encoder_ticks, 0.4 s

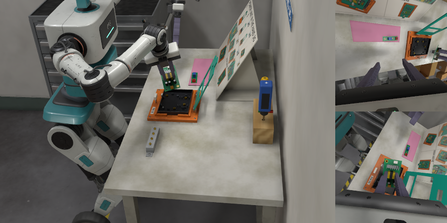R joints 97 53 -84 119 -73 72 -41, 395 -91 151, 5 46 -89, 95 26 19, 25. L joints 133 60 -125 115 -52 72 55, 378 194 159, -7 -37 -93, 19 -92 35, 82. Torso joints 285. Base. Camera 699 -1531 1000, -18 80 -57, 98 17 -7
3149,2647,1097,3407,1221,2867,1580,25,3562,2729,629,3360,1458,2868,2670,82,285,0,0,2048

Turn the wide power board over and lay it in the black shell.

3208,2454,965,3342,1137,3022,1889,20,3573,2669,614,3432,1275,2947,2760,82,285,0,0,2048
